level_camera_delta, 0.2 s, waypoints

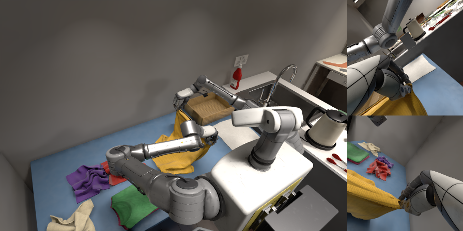R 79 853 1055, -25 96 -9, -91 -27 -32, 0, tips 18 48 133, 26 61 136, 7 57 135, -11 54 131. L 256 854 764, 23 96 15, -82 27 -50, 0, tips 18 -46 133, 25 -61 136, 6 -59 135, -11 -55 131. Base. Camera 1081, 4 66 75, 100 -5 0

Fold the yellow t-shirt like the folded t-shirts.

R479472488498503504500t501517493i497485494m500495498r500500500 L480472488501500497500t502481492i498513495m500505498r500500500 B500500500
